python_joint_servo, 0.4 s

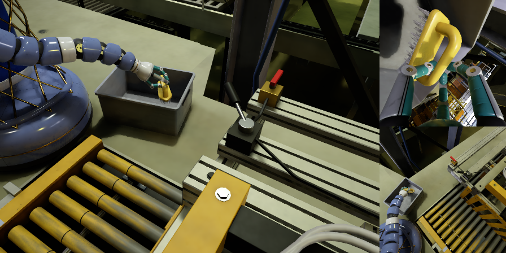R joints -59 5 -5 16 -39 -11 38, 495 428 187, 59 53 -61, 45 41 79, 19, tips 0 -21 147, 13 9 146, -14 9 145. Torso joints 167. Camera 1136 -443 935, -36 63 -69, 86 52 2
arm.servo_j([-1.021, 0.090, -0.084, 0.284, -0.685, -0.199, 0.667])
arm.gripper.move(0.019)
arm.move_thumb(0.000, -0.021, 0.147)
arm.move_index(0.013, 0.009, 0.146)
arm.move_middle(-0.014, 0.009, 0.145)
torso.move(0.167)

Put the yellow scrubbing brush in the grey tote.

arm.servo_j([-1.158, 0.138, 0.001, 0.164, -1.027, -0.127, 1.263])
arm.gripper.move(0.004)
arm.move_thumb(0.000, -0.012, 0.144)
arm.move_index(0.013, 0.004, 0.144)
arm.move_middle(-0.013, 0.004, 0.144)
